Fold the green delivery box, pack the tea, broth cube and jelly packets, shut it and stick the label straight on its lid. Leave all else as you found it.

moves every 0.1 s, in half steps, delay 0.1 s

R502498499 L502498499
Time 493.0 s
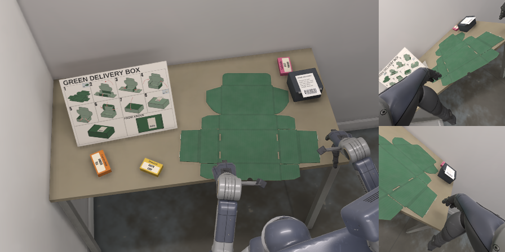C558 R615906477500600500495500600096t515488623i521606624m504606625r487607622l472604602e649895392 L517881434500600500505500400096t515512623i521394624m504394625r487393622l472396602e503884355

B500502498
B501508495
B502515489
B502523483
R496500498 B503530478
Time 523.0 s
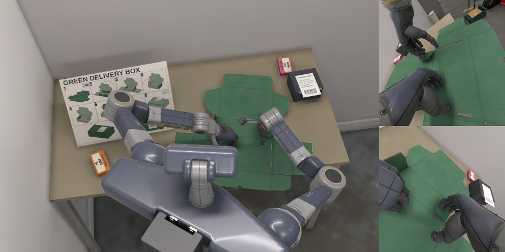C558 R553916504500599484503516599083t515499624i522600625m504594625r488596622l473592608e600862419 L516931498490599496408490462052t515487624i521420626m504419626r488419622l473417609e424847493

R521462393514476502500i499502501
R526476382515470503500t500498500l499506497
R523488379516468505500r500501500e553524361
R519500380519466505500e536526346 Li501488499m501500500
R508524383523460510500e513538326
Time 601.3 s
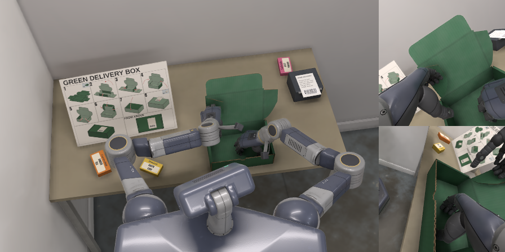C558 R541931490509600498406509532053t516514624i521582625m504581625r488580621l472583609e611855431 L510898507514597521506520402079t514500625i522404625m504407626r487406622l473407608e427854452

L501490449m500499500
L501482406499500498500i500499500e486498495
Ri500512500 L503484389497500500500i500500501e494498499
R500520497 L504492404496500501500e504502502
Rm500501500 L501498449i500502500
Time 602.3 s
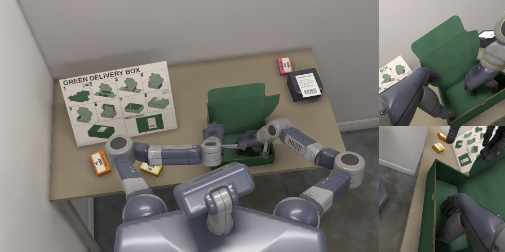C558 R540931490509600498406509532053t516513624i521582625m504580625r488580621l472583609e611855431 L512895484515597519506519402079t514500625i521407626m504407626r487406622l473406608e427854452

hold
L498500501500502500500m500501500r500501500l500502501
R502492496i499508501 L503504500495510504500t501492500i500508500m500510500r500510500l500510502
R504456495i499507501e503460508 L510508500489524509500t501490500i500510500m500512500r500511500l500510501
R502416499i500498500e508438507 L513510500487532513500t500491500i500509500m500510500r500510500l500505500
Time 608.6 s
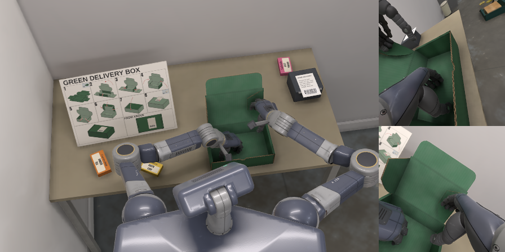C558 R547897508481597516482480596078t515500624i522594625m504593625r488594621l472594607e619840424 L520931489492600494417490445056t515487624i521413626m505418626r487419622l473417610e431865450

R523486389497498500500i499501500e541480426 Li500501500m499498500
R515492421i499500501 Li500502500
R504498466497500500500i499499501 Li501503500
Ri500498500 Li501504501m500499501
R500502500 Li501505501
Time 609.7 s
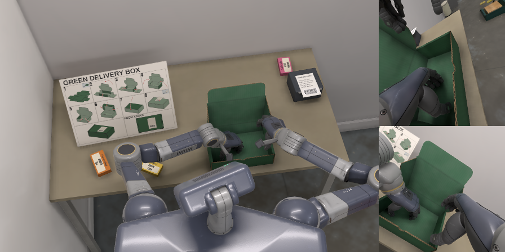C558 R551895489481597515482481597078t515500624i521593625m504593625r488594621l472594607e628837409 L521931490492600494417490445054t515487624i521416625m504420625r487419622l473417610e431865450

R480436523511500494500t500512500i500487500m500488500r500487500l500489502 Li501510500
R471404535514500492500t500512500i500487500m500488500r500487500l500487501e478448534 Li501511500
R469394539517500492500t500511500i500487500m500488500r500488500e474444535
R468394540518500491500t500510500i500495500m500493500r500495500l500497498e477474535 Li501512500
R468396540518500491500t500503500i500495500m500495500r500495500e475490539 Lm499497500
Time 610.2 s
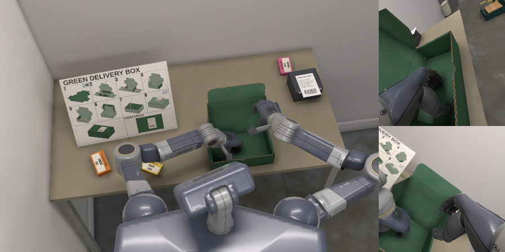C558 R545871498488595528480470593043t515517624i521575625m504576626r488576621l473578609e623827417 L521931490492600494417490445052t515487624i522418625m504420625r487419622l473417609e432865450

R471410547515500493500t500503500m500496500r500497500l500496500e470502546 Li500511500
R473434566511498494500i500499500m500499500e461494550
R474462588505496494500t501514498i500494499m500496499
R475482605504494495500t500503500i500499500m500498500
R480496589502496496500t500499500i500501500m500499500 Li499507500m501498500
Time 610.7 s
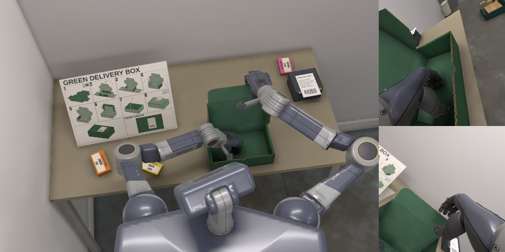C558 R538855520493593535475464590029t515527624i521570625m504571625r488573621l473575609e612826431 L521931490492600494417490445052t515487624i522421626m503419625r487419622l473417609e432865450

R490500543m500501500
R497500510 Lm501499501
R500500497
Re498498501 Li500506500
Lm500501501
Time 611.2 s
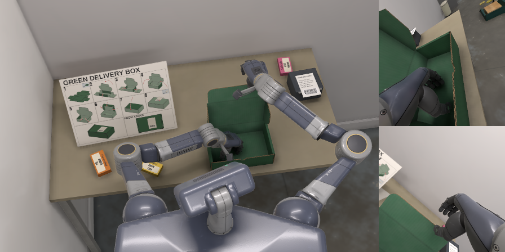C558 R537855525493593536475464590036t515522624i521572625m504572625r488573621l473575609e608826435 L521931490492600494417490445052t515487624i521421626m504418625r487419622l473417610e432865450

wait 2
Li500505499m500502500
hold
R497500500 Li500504499
Lm500502501
Li499503500m500503501
hold
R498502497t500503500i500498500m500497500r500497500l500498500 Li500503501
R498518494t500504500i500496500m500495500r500496500l500496500 Li500502501
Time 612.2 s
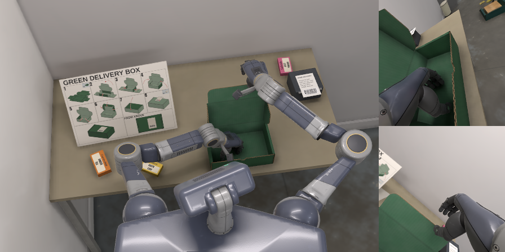C558 R537855525493593536475464590036t515522624i521572625m504572625r488573621l473575609e608826435 L521931490492599494417490445052t515487624i521421625m504418625r487419622l473417609e432865450

R500534490t500504500r500496500l500496500 Lm500504501
R500542490t500504500i500496500m500495500r500496500l500496500e508518497
R500540490t500503500i500496500m500495500r500496500l500495500e506518498 Li500502500m500504501
R498528491t500503500m500495500r500496500l500495500e504516499 Li500501500
R498514494t500503500i500496500m500495500r500496500l500495500e502506499
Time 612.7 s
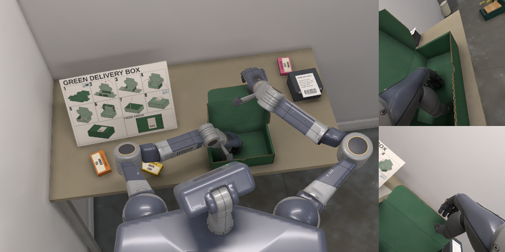C558 R537864523493593536475464590023t515528624i521566625m504564625r488567621l472568609e610831434 L521931490492599494417490445051t515487624i521421626m504420625r487419622l473417609e432864450

Rt500504500i500496500m500495500r499496500l500494500
Ri500496500m500495500r499496500l500494500
Rt500504500i500496500m500495500r500496500l500494500 Li500500501
Rt500504500i500496500m500495500r500495500l500494500 Li500499500
Rt500504500i500496500m500495500r500495500l500494500
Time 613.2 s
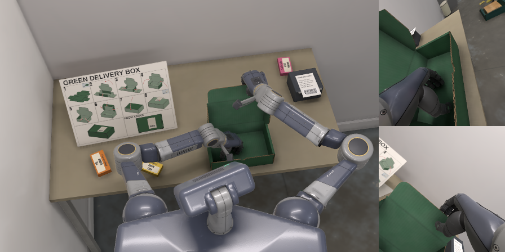C558 R537865523493593536475464590012t515532624i521561625m504557625r487561621l472559610e610831433 L521931490492600494417490445051t515487624i521421626m504420625r487419622l473417609e432865450

Rt500504500i500496500m500495500r500495500
R499500496506500501500t500499500i500496500r500495500l501499499 Li500499500m500503500
R501502489512498503500i500496500r500495500
R504506472528494507500i500495500 Li500498500
R506510455543490510500t500507498i500498499m500498499r500495500
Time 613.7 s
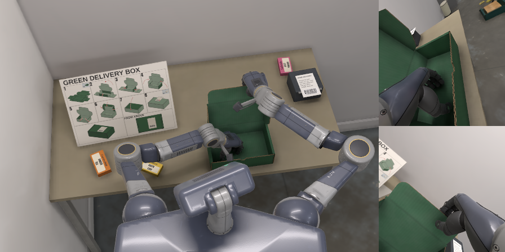C558 R537865522492591540474459588005t516534624i521555625m504551625r487553622l472555609e612833432 L521931489492599494417490445051t515487624i521421625m504420625r487419622l473417610e432865450

R509518443551488514500t502524491i499488495m500494497 Li500499501
R509528443549490515500t504538481i498479489m501490494l500499500e523672409
R507534450544492514500t505540477i498474487m501488493e495670401
R506538458540492512500t505536479m501486492r502492496
R503546465534492512500t504534480r502491496l500499500 Li501500501m500499500
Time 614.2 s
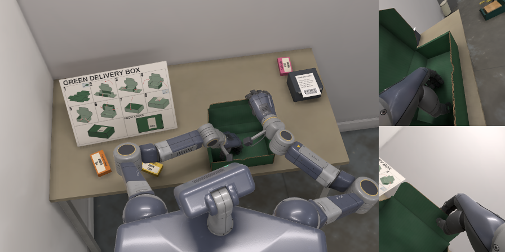C558 R539868508476561575475421556000t516542622i521555625m507551625r487549622l473554609e618878405 L521931489492599494417490445051t515487624i521419625m504422625r487419622l473417609e432865450

R502552473530492510500t504533481m499484491 Lm500498500
R501560482527492509500t505535479i499477488m499487493r502494497l500499500
R500558490522494509500
R497538500509498506500 Lm500499500
Rt505537477i499480490r501495498l500499500
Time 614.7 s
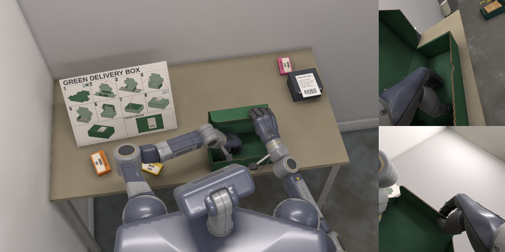C558 R540876500468537587479408532000t516540623i520553624m507552625r488548622l473553609e594905382 L521931489492599494417490445052t515487624i521419626m504420625r487419622l473417609e432865450

Li501501500
hold
R495516506t502525488i499488495m497491496r500497499
R497520502t500504498i499498499m499498499r500499500
R499524498t500499500i499501500m501501500r500501500l500502500 Li500501501
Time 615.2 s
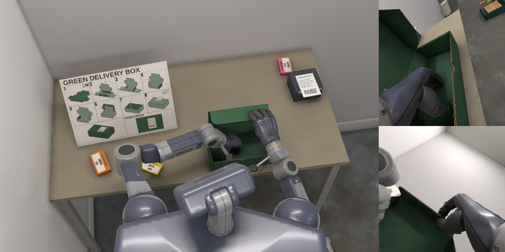C558 R540877500468536588480407530000t516540623i522553625m506552626r488549622l473552609e591907380 L521931489492599494417490445052t515487624i521419625m504420625r487419622l473417609e432865450

R500524497t500498500i499502500m502502500r500502500l500503500
R502524496t500498500i500503500m501503500r500504500l500505500
R503524498t500495500i500506500m501507500r501506500l500508500 Lm500499500
R501526502t499486501i500515500m500513499r501519499l499513501
R500530507t499488501i500516500m497514499r500519499
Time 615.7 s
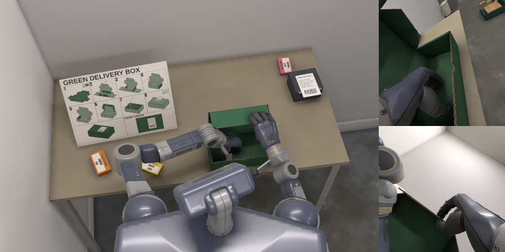C558 R541881498467536587480407531012t516534623i521561625m509561626r488557622l473560609e588908376 L521931489492599494417490445052t515487624i521419625m504420625r487419622l473417609e432865450

R498534517i499513499m496511498r500515498l500510500
R495538529497500500500i499506499m495505498r500509498
R493540540493500498500m496499498
R495538552489502496500i500498500m497495499r500502500
R495536562486504495500i501496500m499490499r499496502
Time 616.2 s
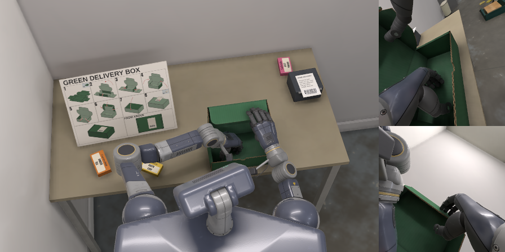C558 R540889505467538586479408533042t515523624i520578624m503582625r488577620l473572609e585909382 L521931489492599494417490445052t515487624i521419625m504419625r487419622l473417610e432865450

R493532566484504495500i501495501m500487499r499494502
R492522552480504493500i500494501m500486499r500494501
R496504518478506494500m501487498
R503484478477506493500i500497500m501490499
R511464431476506491500m501493499
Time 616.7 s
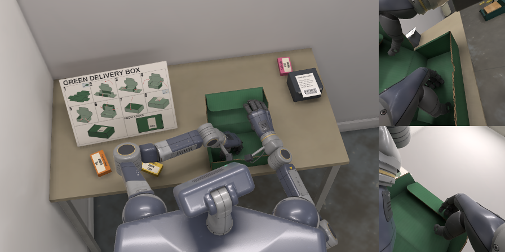C558 R539893515473554580476416549031t515523624i521571625m502569624r488571622l473572609e600899396 L521931489492599494417490445052t515487624i521420625m504419625r487419622l473417609e432865450

R513452402470508490500e617396498
R511446396460508490500m500499500e602378518
R505452411459506489500m501501501e578376536
R498474451476502491500m501503501e540422530
R495490486492500496500m501505501
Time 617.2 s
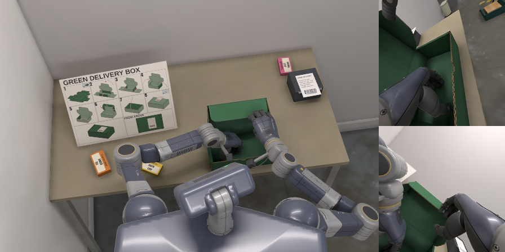C558 R543882492483576563474435572029t515524624i521570625m503565624r488571622l473572609e622875398 L521931489492599494417490445052t515487624i521420625m504419625r487419622l473417609e432865450

hold
Rm500503501
hold
hold
hold
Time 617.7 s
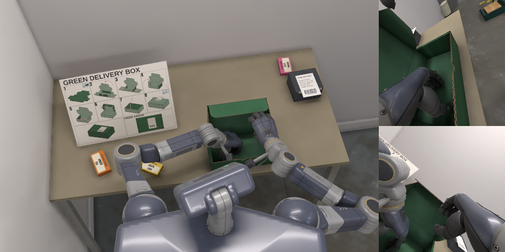C558 R542881490484579560473438574032t515524624i521570625m504570625r488571622l473572609e624872400 L521931489492599494417490445052t515487624i521420625m504419625r487419622l473417610e431865450

R498498501
hold
hold
R526526495484498495500t500498500i500502500m500502500r500502500l500502500 L492482493t500502500i499498500m500499500r500498500l500499500
R556550490464496490500t500490500i500510500m500510500r500510500l500511500 L491440492t500510500i499488500m500490500r500490500l500494500e497460512
R567556486459496489500t500482500i500518500m500518500r500515500l500519499 L494402492501496502500t500513500i500486499m500487500r500487500l500492499e487444513
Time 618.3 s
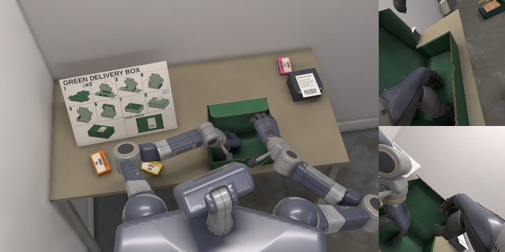C558 R546885490486584552471446579034t515522624i521572625m504571625r488572622l473574609e626868399 L520928489490599493417487445054t515488624i521418626m504418625r487418622l473416610e431864451

R565556483459496489500t500480500i500520500m500520500r500517501l500519498 L487394483503488498500i501490500m500490500e472448503
R563558484457498487500i500513500r500514500 L469416463510472490500i501497500l500495498
R559554488461498489500 L457442450515460483500
R532530493476498495500 L468470464510472487500i500501500
R510508497492500499500 Ll499497499
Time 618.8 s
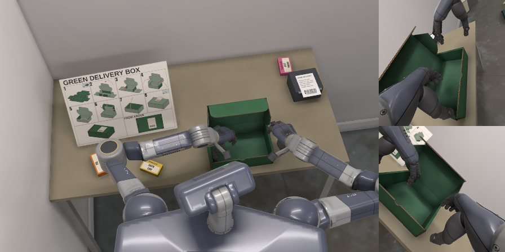C558 R564901485494598518465481592077t515501624i521593626m504593626r488594622l473595607e631834400 L514906481499600500431499428078t515500624i521406625m504407625r487406622l473408608e419854448

hold
hold
L500500497500500500500
hold
R495498496
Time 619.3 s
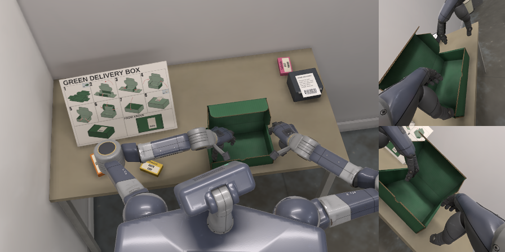C558 R565902485494599516465483592078t515500624i521593626m504593625r488594622l473595607e631831401 L513906481500600500432500427078t515500624i521407625m504407625r487406622l472405607e418855447

R496500495
R496500495
hold
hold
hold
Re502520499
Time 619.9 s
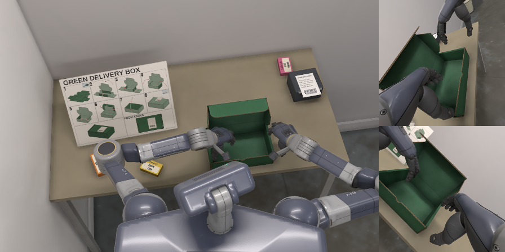C558 R564902485494599516465483592078t515500624i521593626m504593625r488594622l473595607e631831401 L513906481500600500432500427078t515500624i521407625m504407625r487406622l472405607e418855447

Re504548492
Re505564486
Re500570487
Re497570487
Re495570486
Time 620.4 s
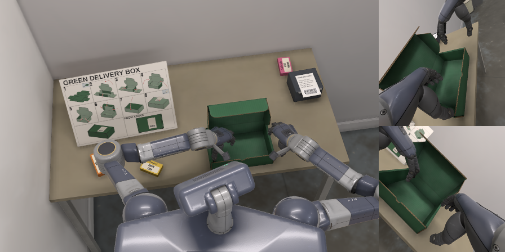C558 R564902485494599516465483592078t515500624i521593626m504593625r488594622l473595607e632844397 L513906481500600500432500427078t515500624i521407625m504407625r487406622l472405607e418855447

R521500501499490498500e497548480 L470490488t500503500i500497500m500497500r500497500l500498499
R552500508499474498500e505504474 L428474472500502500500
R573498512500466500500e508486474 L394474470500504500500l500498499e406482431
R578496516502466499500 L379490480500506500500e402486411
R554496511503474500500 L374506493500508500500e411494400
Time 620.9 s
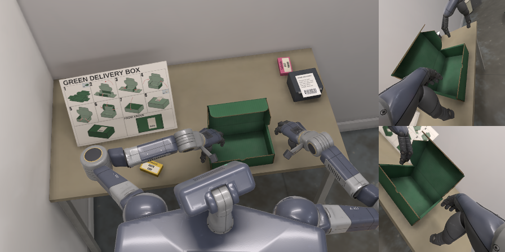C558 R576902487491599514448484584078t515500624i521593626m504593625r488594622l473595607e632852390 L496902477500600500431500428084t515503624i521404625m504404625r487403622l473405607e399852433

R521498504501486502500 L374516503498512501500e428500399
L376522506498514501500e444504404
L375522508500514500500e459508410
L375522508500514500500e472512421
R500498497 L376524506498514501500
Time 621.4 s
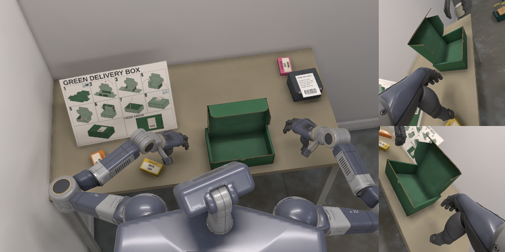C558 R581902488490599513440483579078t515500624i521593626m504593625r488594622l473595607e632855390 L462907478500600500423500436084t515503624i521404625m504404625r487403622l473405607e384854406

L378524505500514503500
L378524508501514502500
L378524508500514500500e499516473
L376524506500514500500e501508492
L376522506501514502500e503508500
